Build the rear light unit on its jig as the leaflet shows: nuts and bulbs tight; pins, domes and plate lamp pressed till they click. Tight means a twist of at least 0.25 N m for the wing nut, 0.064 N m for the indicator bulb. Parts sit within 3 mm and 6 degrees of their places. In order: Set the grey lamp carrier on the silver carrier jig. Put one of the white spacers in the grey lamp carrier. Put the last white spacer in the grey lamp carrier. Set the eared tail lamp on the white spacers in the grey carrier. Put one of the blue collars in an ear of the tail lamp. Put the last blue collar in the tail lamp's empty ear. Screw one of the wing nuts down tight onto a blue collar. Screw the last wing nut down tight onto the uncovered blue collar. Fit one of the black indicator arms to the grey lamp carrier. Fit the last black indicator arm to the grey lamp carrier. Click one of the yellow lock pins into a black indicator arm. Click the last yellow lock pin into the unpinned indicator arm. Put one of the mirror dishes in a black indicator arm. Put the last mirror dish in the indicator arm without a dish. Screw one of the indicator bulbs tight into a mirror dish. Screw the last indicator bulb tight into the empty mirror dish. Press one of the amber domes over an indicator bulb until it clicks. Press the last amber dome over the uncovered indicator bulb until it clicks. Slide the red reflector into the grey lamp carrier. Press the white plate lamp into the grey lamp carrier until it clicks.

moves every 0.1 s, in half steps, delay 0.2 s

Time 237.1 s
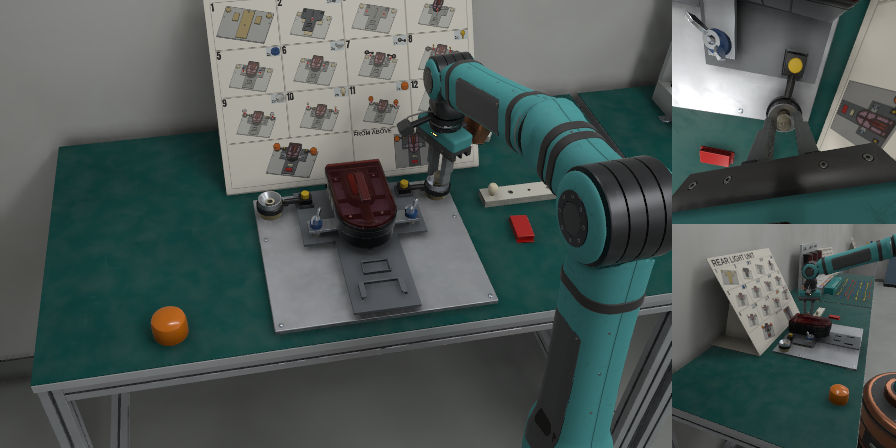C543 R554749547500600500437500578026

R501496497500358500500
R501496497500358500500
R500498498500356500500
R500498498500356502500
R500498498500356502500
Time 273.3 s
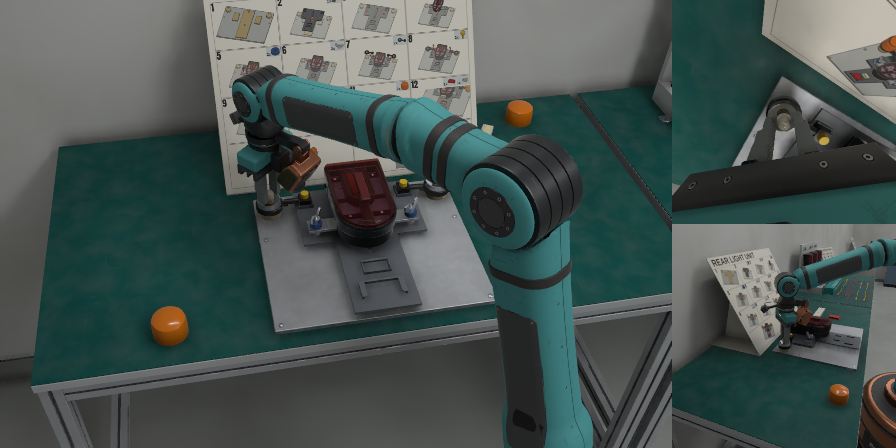C543 R470749532500600500558500581026

R502496499500366500500
R502496499500360500500
R502498498500358500500
R502498498500356502500
R503498499499356502500
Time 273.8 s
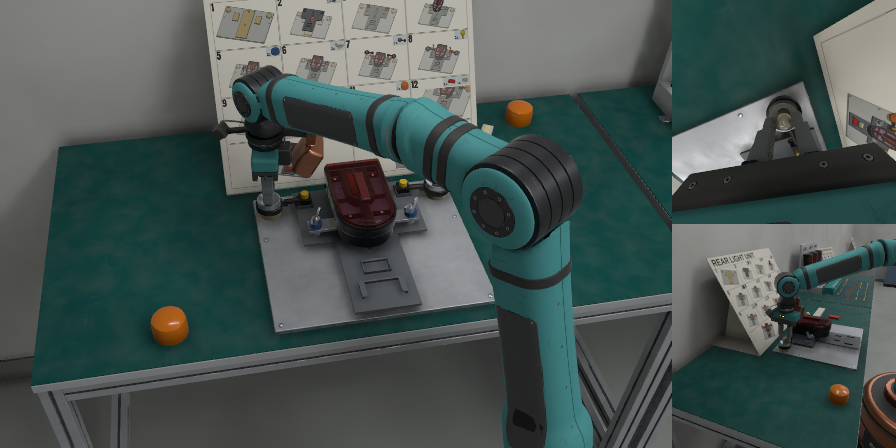C543 R470749532500600500489500599026

R503496499500356500500
R501496498500356500500
R502496499501356502500
R502496499501356502500
R504496499501358502500
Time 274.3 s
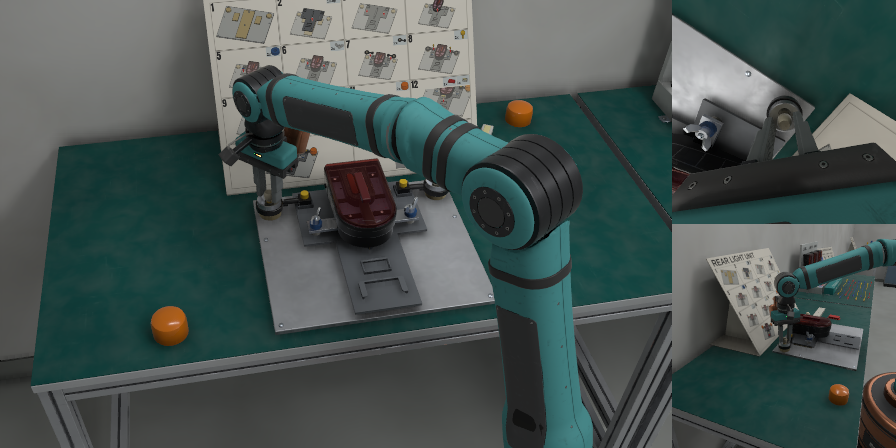C543 R470749532500600500411501546026

R502498498500358500500
R502498498500358500500
R503498499500356500500
R503496499500356500500
R503496500500356500500
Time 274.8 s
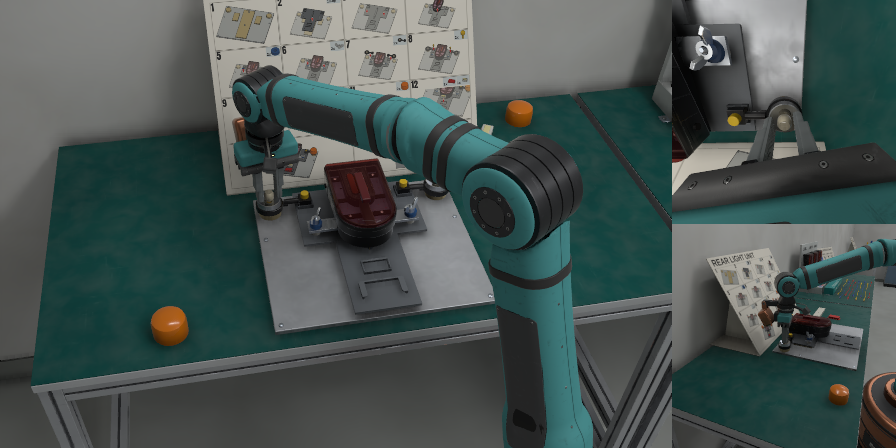C543 R470749532500600500412500453026

R502496499500356500500
R502498499498356501500
R501498498498358501500
R502498498500358500500
R502496498500358502500
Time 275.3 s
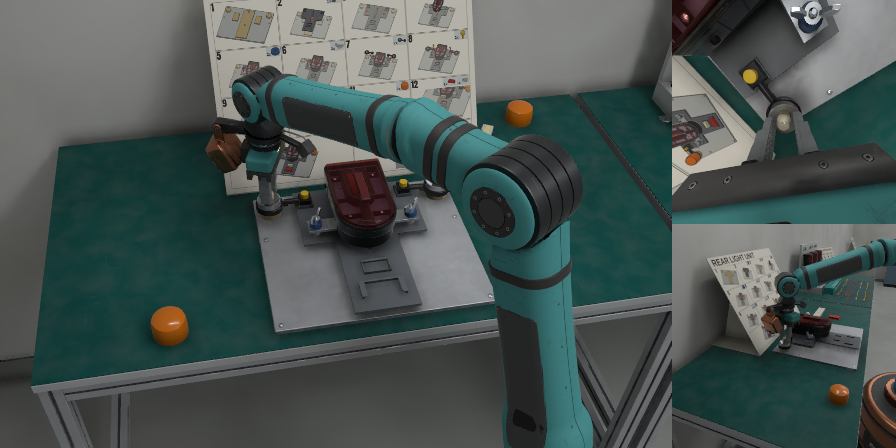C543 R470749532501600500491500400026

R502496499500356500500
R503496499500356500500
R503498500500356500500
R502498499500356500500
R502498499500364500500
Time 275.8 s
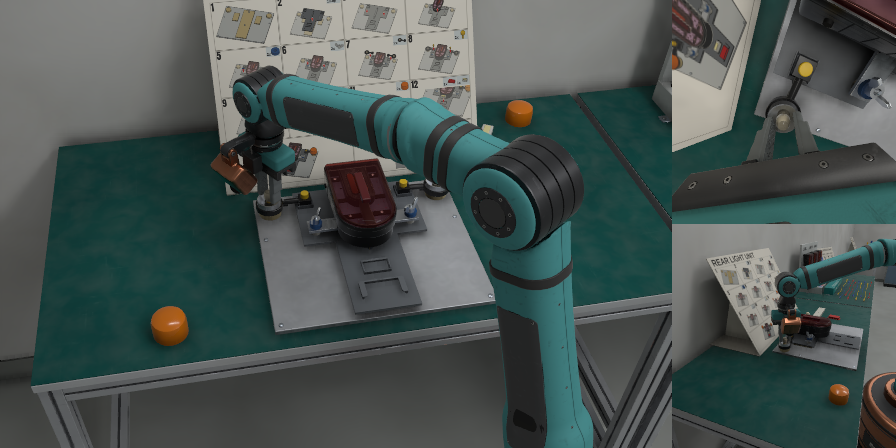C543 R470749532500600500577500437026

R502498499500400500500
hold
R502496498
R502496498500492500490
hold
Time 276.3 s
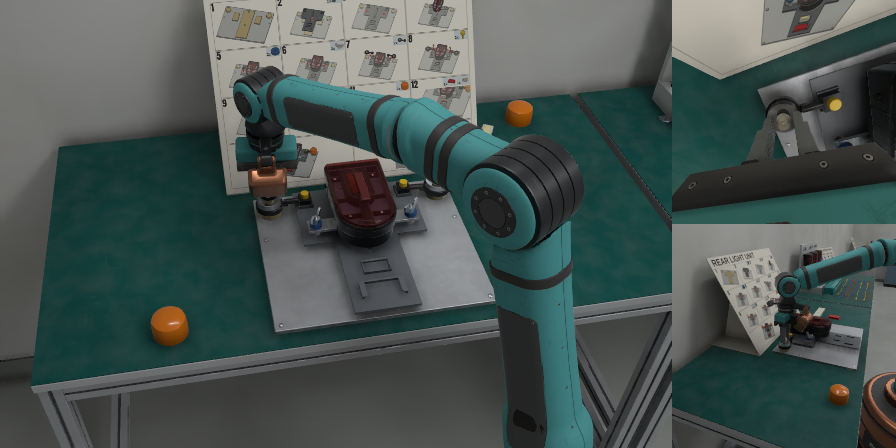C543 R470750532500600500599500511026

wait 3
R502498498500500500497
R502500498
hold
hold
R502500498500544500500
R502500498500588500500
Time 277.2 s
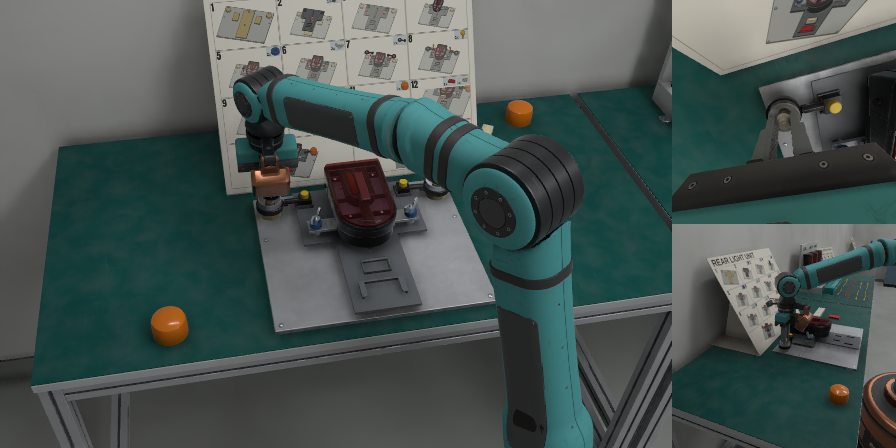C543 R470749532500600500599500515018

R502500498500622500500
R502500498500638500500
R502500500500642500500
R502500499500644500500
R502500499500644500500
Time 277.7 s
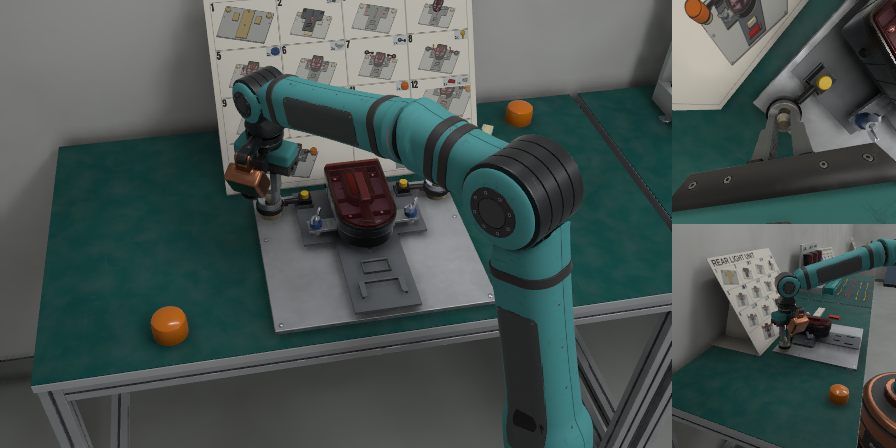C543 R470749532500600500589500454018

R503498497500644500500
R504498498500644500500
R503498499500646500500
R502498498500644500500
R502498498500644500500
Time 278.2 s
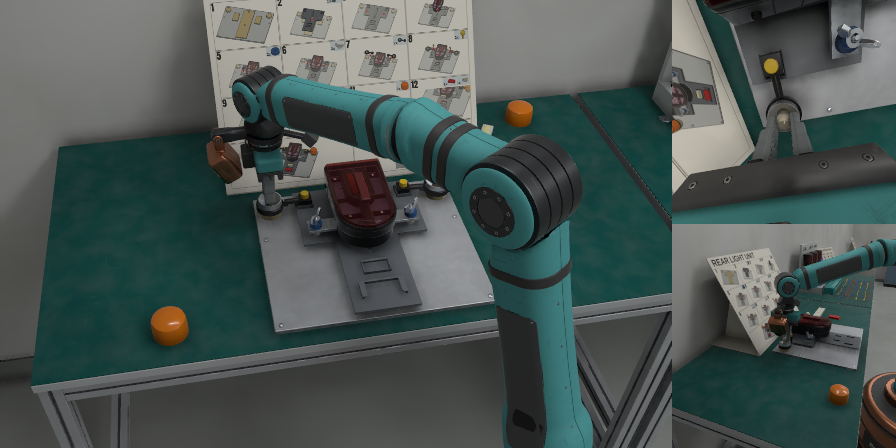C543 R470750532500600500511500401018

R502498498502644500500
R502498499502644499500
R502498499500644500500
R501498499500642500500
R503498499500642500500
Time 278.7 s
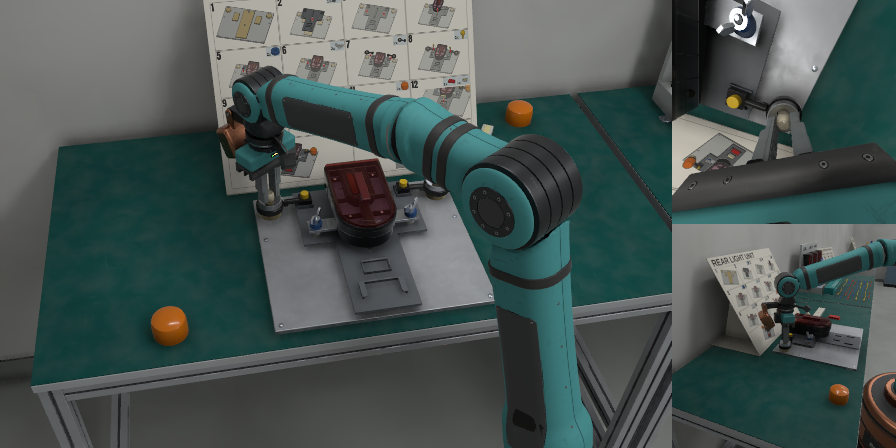C543 R470750532500600500423500436018

R503498499502642501500
R502498498502644500500
R502498498500644500500
R502498498500644500500
R501498497500644500500
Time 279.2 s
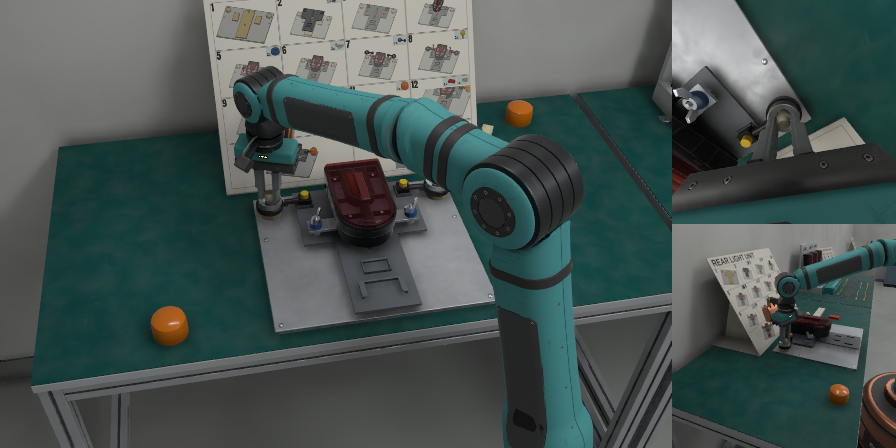C543 R470750532500600500404500527018

R502498499500644500500
R501498499500644500500
R504498498498644499500
R503498497498636499500
R502498498498600500500
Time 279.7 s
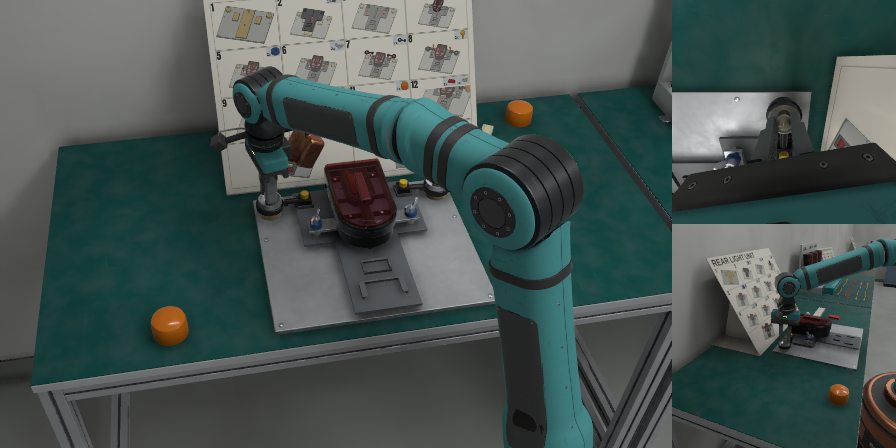C543 R470750532500600500469499595019

R502496498500558500500
hold
hold
hold
hold
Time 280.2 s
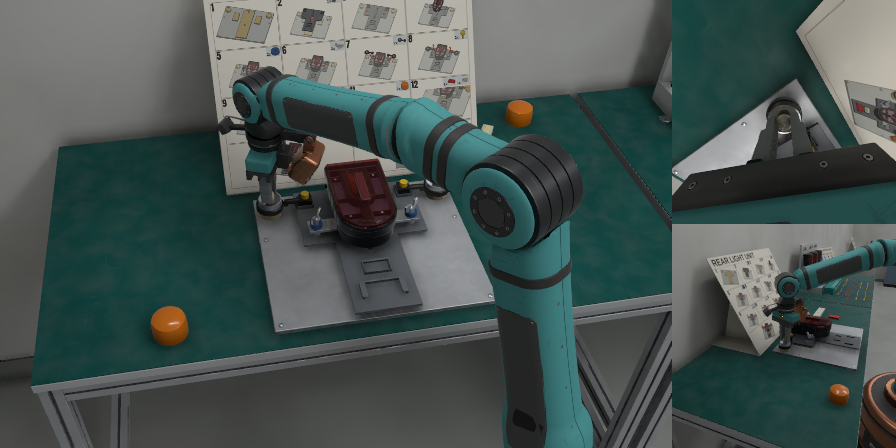C543 R470750532500600500521500598018

R502496498500502500510
hold
hold
R502498500
hold
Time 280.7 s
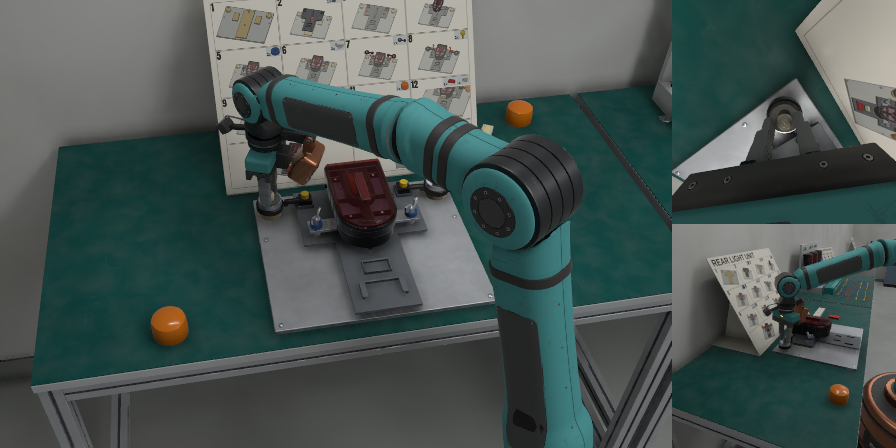C543 R470750532500600500523500597028

hold
R501476496500496500500
R498454490500492500500
R490430474500474500500
R479420451500454500540
R464428425500428500540
R450442401500406500540
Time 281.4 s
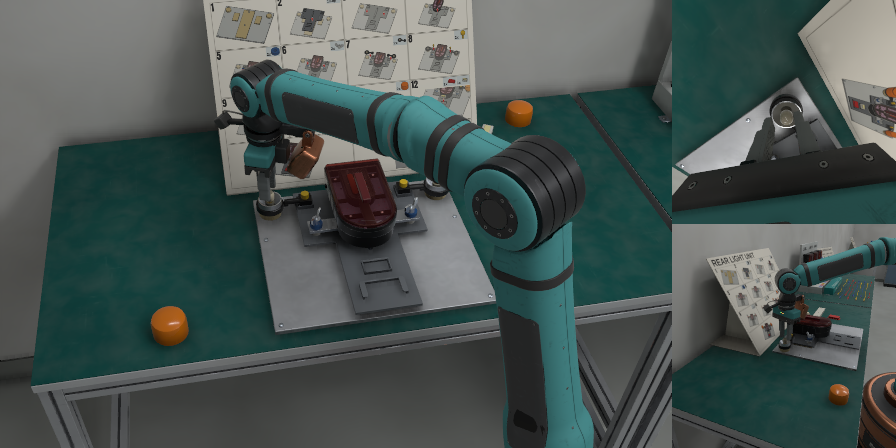C543 R470745531500600500518500598028

R444464387500392500522
R439482380498386500500
R440498378498382501500
R440508376499382502500
R439516375499380502500
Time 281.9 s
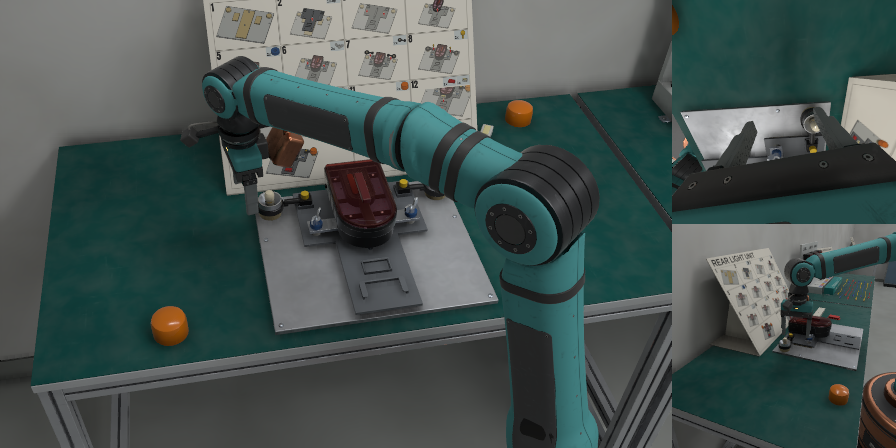C543 R460735513501600500459500591080

R439522375499380501500
R437524376498380501500
R438528376498382501500
R439528375499382503500
R439530376500382502500
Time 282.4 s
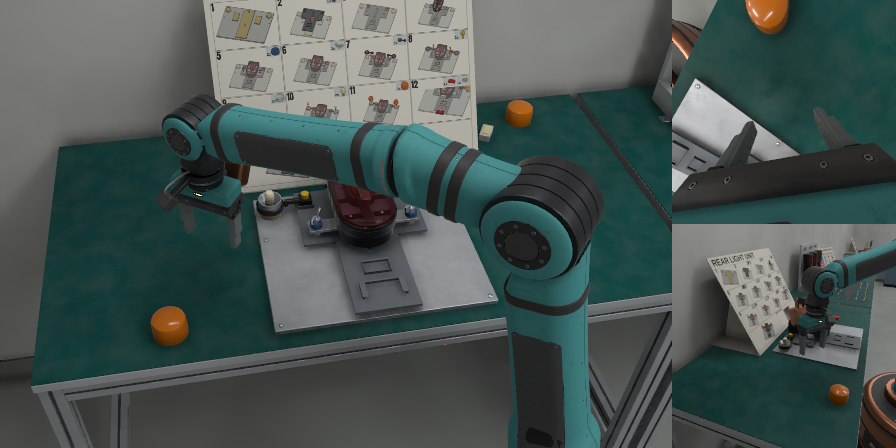C543 R448738489501600500405501532080

R444530384500390502500
R449528399500402500500
R462524422498426499500
R474522443497448501500
R485514467499470502500
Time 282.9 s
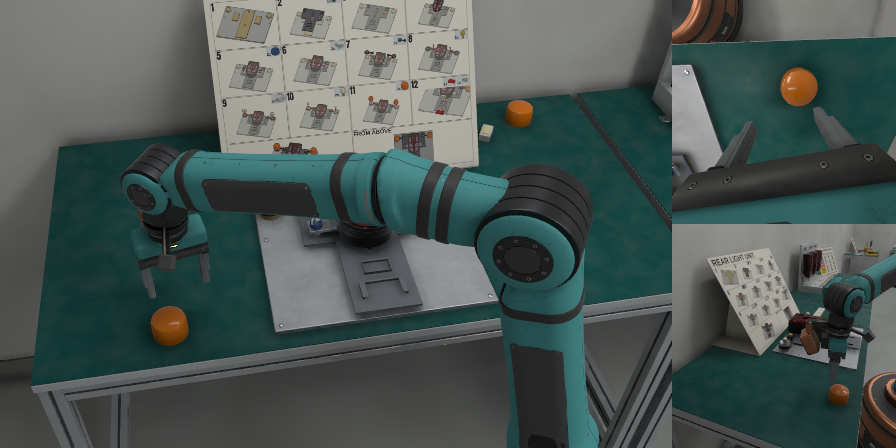C543 R436744466500600501410501457080

hold
hold
hold
hold
hold
